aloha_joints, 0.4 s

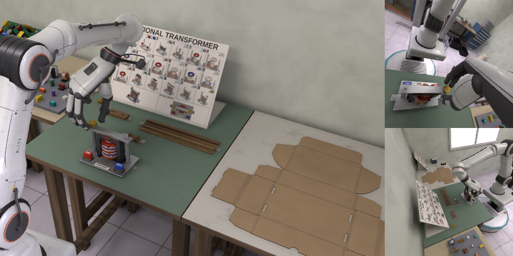R joints 5 20 86 -33 136 159, 499 8 130, 0 0 -100, -82 57 0, 33, tips 21 39 176, 33 94 177, 9 94 178, -14 58 92, -30 56 83. Torso joints 357. Base. Camera -436 -604 899, 77 24 -58, 33 -94 5
[0.092, 0.347, 1.504, -0.570, 2.366, 2.768, 0.24, 0.021, 0.039, 0.176, 0.033, 0.094, 0.177, 0.009, 0.094, 0.178, -0.014, 0.058, 0.092, -0.030, 0.056, 0.083, 0.357, 0.000, 0.000, 0.000]

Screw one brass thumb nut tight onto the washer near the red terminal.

[0.072, 0.359, 1.483, -0.646, 2.420, 2.667, 0.19, 0.021, 0.041, 0.176, 0.033, 0.095, 0.178, 0.009, 0.092, 0.178, -0.014, 0.057, 0.094, -0.030, 0.055, 0.084, 0.357, 0.000, 0.000, 0.000]
